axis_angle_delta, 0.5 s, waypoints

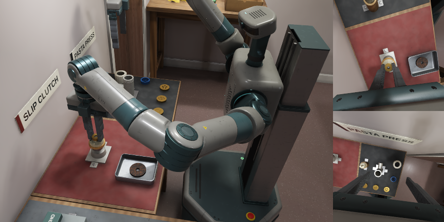R 613 -38 252, 0 0 -100, 0 -100 0, 128. L 610 383 92, 0 -1 -100, -99 17 0, 24. Base. Camera 330 1034 770, 5 -77 -64, -99 -10 4

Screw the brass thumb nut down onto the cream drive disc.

right rotation: 0.73 -0.68 0.00 0.1
left position: 0.0 0.0 0.0; rotation: 0.00 0.00 -1.00 32.1; gripper: 0.0
base: 0.0 0.0 0.0
